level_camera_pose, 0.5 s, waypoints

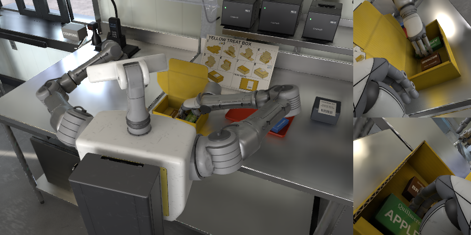R 56 953 1185, 7 99 16, -91 0 42, 48, tips 13 15 134, 25 79 135, 6 80 135, -11 80 131. L -208 826 1300, 1 100 9, -100 0 9, 37, tips 14 -24 134, 25 -77 135, 7 -78 135, -11 -78 131. Base. Camera 973, -1 62 78, 100 1 0
R514738546507599516409500542048t500500500i500500500m500500500r500500500 L448707575501600509400500509037t500500500i500500500m500500500r500500500 B500500500

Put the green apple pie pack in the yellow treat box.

R514719546507599516410500543059t500497500i500508500m500507500r500508500 Li500499500m500499500r500499500
